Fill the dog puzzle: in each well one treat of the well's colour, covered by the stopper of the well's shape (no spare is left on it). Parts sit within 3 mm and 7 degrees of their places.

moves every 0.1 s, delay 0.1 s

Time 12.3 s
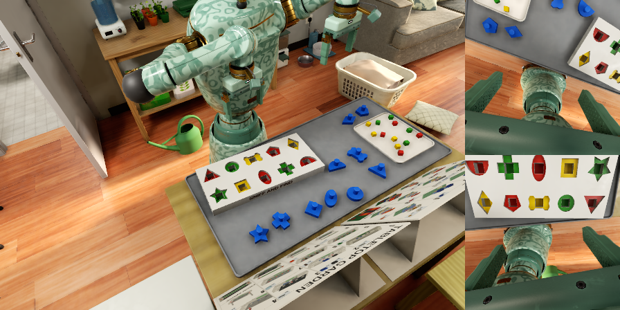C547 R492637420500600501418500442110e423601408 L569619458500600500419500442110e602577521

hold
B501499499
B504496496
R499500500 B508493493
L499500499 B512489490
B515486487
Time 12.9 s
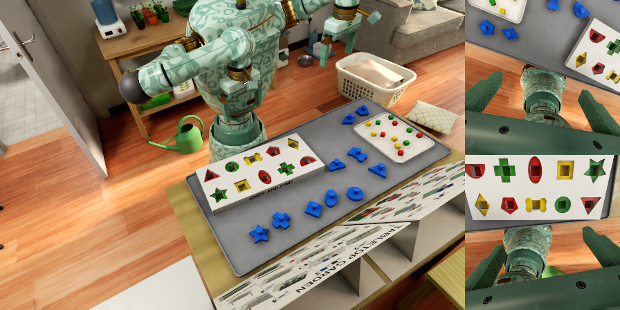C547 R490637417500600501417500444110e421601406 L568619453500600499418500443110e601577518

B518484484
B520482483
B520481482
B520481482
B520482482
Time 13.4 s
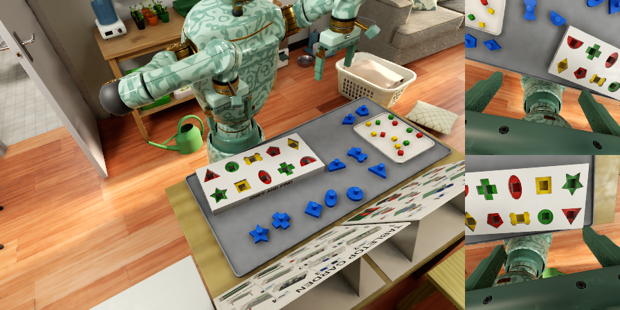C547 R480637402500600501414500449110e411601396 L560619433500600500414500448110e598577497

B519482483
B517484485
B514487488
B511491491
B507494494
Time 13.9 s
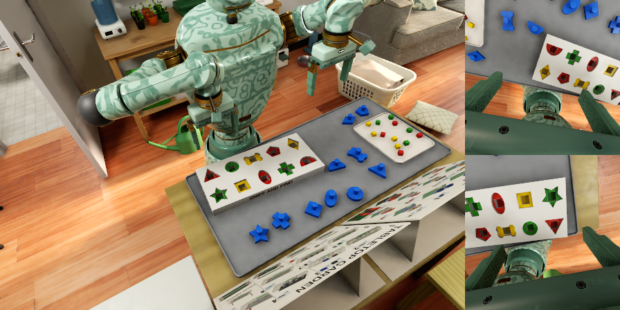C547 R470637389500600501411501454110e401601387 L552619416500600500412500453110e593577476

hold
hold
hold
hold
hold
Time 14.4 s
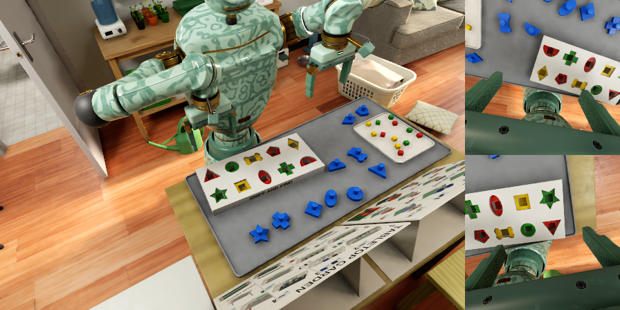C547 R469637388500600501411500455110e399601386 L551619414500600499411500454110e593577472

hold
R500499501
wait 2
R494505496 L507505504
R487511492 L516511508
R480518487 L525519513500501500500
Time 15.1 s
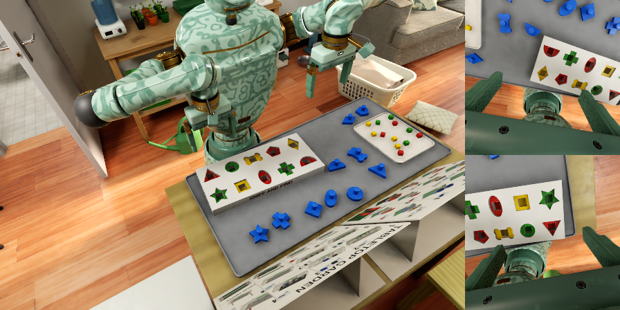C547 R467639387500600501411501455110e396602387 L553620415500600499411500454110e595579475

R474524482 L532524517500502500500
R470527479 L536527518500503500500
R468528478 L538529519500505500460
R468529477 L539529520501505500460
R468529478 L539529520501505500460
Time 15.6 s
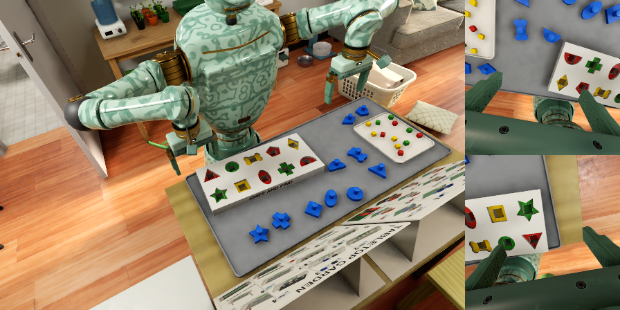C547 R452654375501600501411501455110e381611395 L573635424500600499409499460084e609593489

R473524482e483500514 L533525516500505499460
R479520485499499501500e489486511 L527520514500504499463e507511512
R481517487e493480509 L525518513500503500500e508518519
R481518487e496478508 L530522515500504500500e509525524
R483519489500500500500e500477506 L537527518500505499500
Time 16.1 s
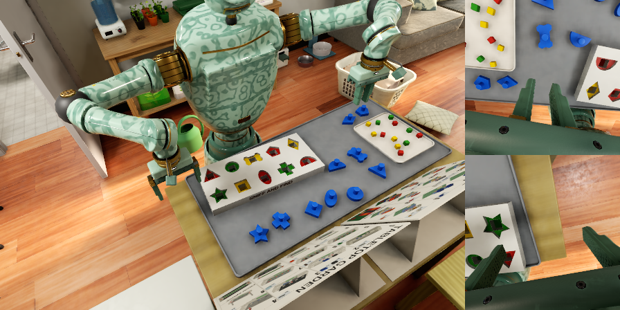C547 R440665367500600500411500454110e376607401 L588647432500600500406500466022e614602499

R487515492e499487504 L539529518500505499500
R492510497 L540530520500505500500
R497506500 L539529519500505500500
L540529519500505499500
L540530519500505499500
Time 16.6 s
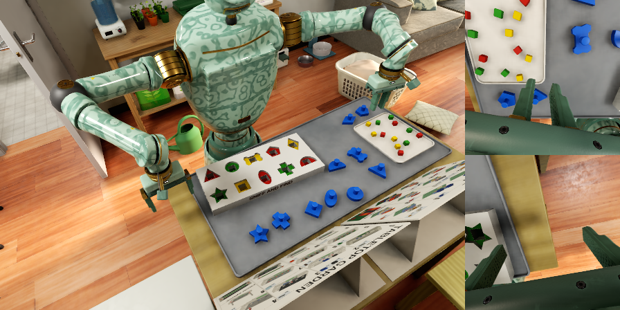C547 R434672363500600500411500454110e375602402 L610663442499600500403499476022e616614514

L540530520500506500500
L539529519500506500500
L538529518499505499500
L533526516499504499500
L526521512500504499500
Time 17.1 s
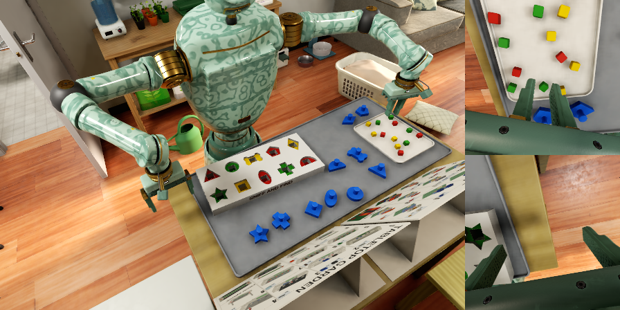C547 R434673363500600500411500454110e375602402 L634682453499600500401499486022e615620523

L516515507
L507511503500501500500
L502506501500501500500
L500501500
hold
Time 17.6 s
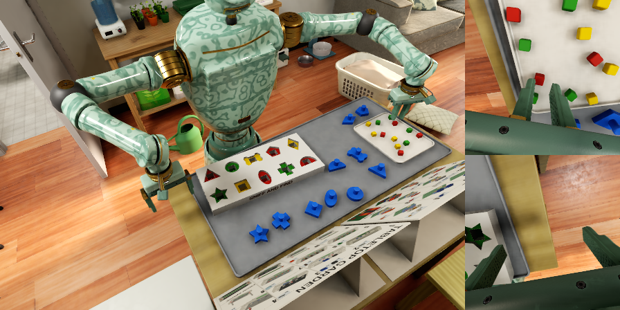C547 R434672363500600500411500454110e375602402 L640689456500600500400500490022e615622523

hold
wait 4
L501503502499500500500
L503507504
L503509503
L501508501
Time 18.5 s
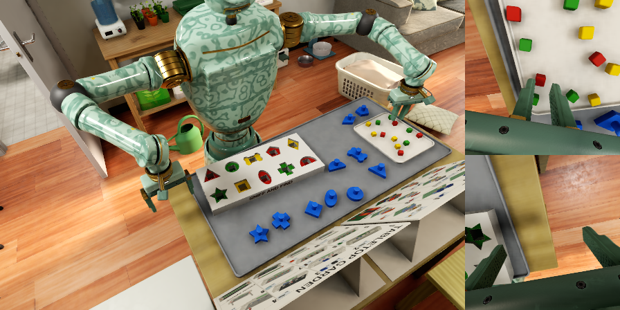C547 R434672363500600500411500454110e375602402 L641691457500600500400500490022e615622523

L500506500
L500506501
L500506501
L500504500
hold
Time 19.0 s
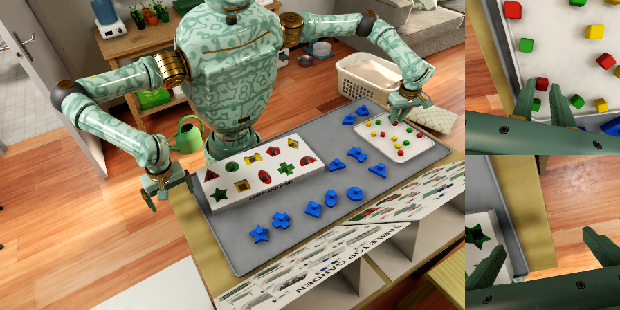C547 R434672363500600500411500454110e375602402 L641694457500600500400500490022e615623523

hold
L499500501500500499497
hold
L500499500500499500497
L500499500
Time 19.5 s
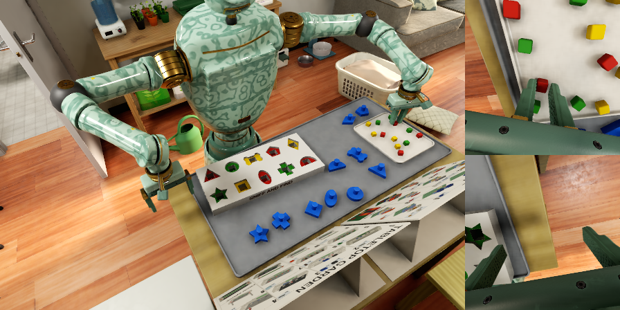C547 R434672363500600500411500454110e375602402 L641695457501600500400501490019e615623523

L500500500500500500497
hold
hold
L500500501500500500496
L500500501500500500509
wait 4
L499491500
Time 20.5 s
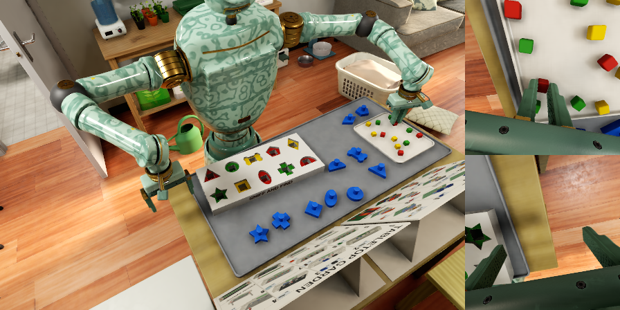C547 R434673363500600500411500454110e375602402 L641695457500600500401500490015e615623523

L496483498
L482483491
L467487485500498500500
L459491480500497501500
L456494479500497501500e502497486
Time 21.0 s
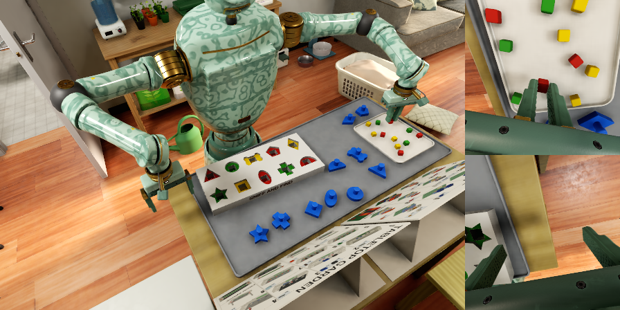C547 R434672363500600500411500454110e375602402 L631688452501600499401501488015e615622523

L455496479500497501500e502497483
L455497479500496501500e502499480
L455498479500496501500
L456498478500496501500
L455498478500496500500
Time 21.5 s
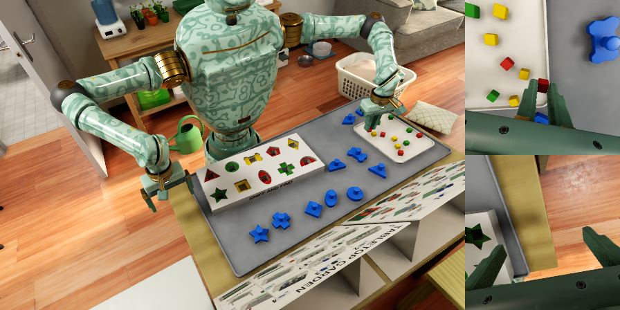C547 R434672363500600500411500454110e375602402 L604686439500600500402500480015e616621510

L455498479500496500500
L455498479500496501500
L455498478499496501500
L455498478499496501500
L455498479500496500500
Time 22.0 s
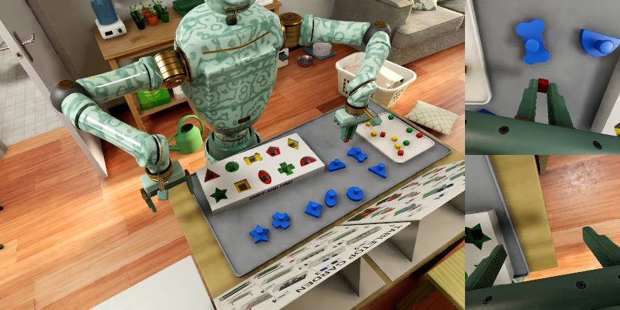C547 R434673363500600500411500454110e375602402 L581685428500600500404500473015e614621494

L455498479500496500500
L455498478500496501500
L457498479500496501500
L459498481500497500500
L464498483499497500500
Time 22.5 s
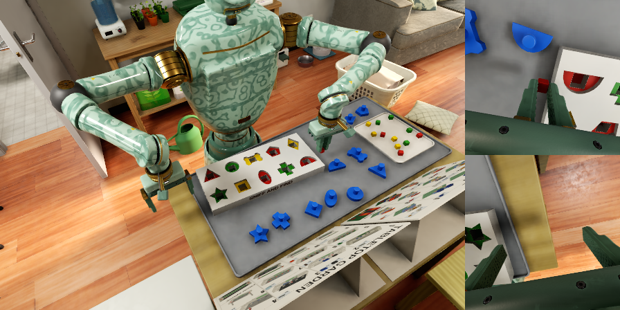C547 R434673363500600500411500454110e375602402 L556685416500600501406500466015e605620472

L471498486499497501500
L481499491
L489499495
L495499498
hold
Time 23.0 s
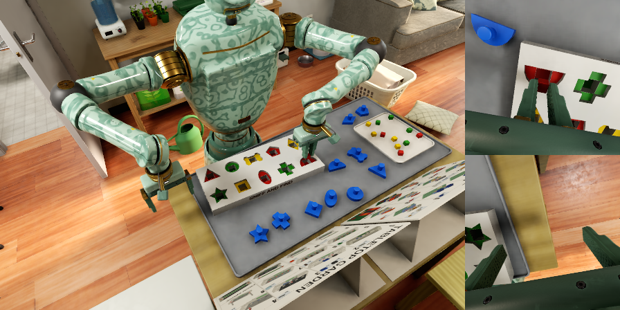C547 R434673363500600500411500454110e375602402 L544684410500600500407500463015e597619460

hold
hold
hold
L501504500500499499500
L502508500
L502509500500499499500
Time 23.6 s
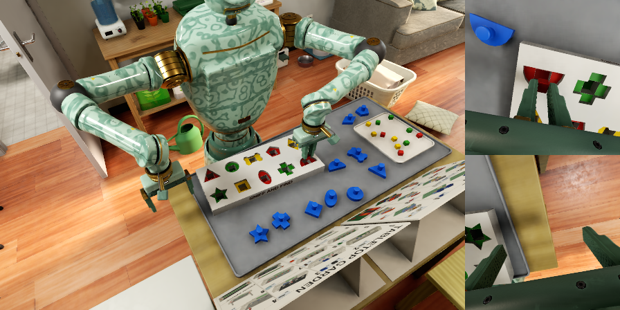C547 R434672363500600500411500454110e375602402 L545685410500600500407500462015e597620460

L501509500
L500510500
L500509500499500500500
L500507501
L500505501
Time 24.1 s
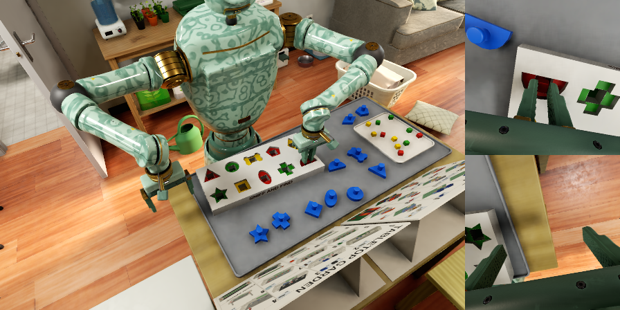C547 R434673363500600500411500454110e375602402 L545691410501600499408501461015e596623459

L500503501
L499501500500500500510
L500500500500500500503
hold
hold
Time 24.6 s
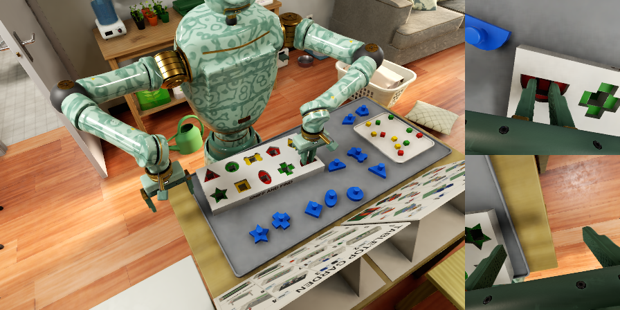C547 R434673363500600500411500454110e375602402 L545692410501600499408501461018e596624460

hold
hold
hold
L501490501
L505482502
L521483507
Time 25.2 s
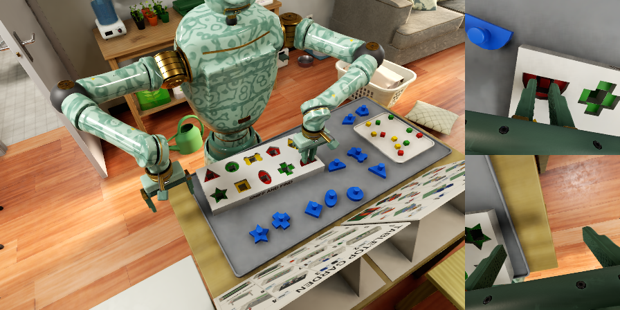C547 R434673363500600500411500454110e375602402 L546688410501600499408500461018e597621460

L537489512
L547493514500501500500
L550496515501501500504
L551498516501501500500
L552499515500501500500
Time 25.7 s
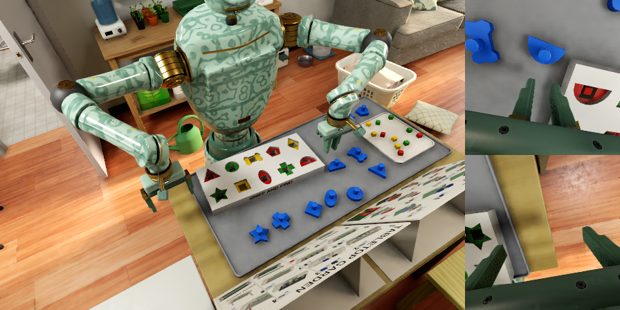C547 R434673363500600500411500454110e375602402 L568685416500600500407500462022e607620474

L552500515500501500500
L551500516500501499500
L551500516500502499500
L551500515
L551500515
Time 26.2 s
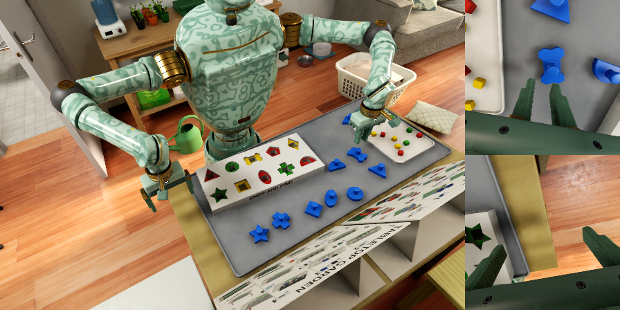C547 R434672363500600500411500454110e375602402 L600685426500600499406500465022e615621497

L551501515501501500500
L550502515
L548503514500501499500
L540506512
L531508510500501499500
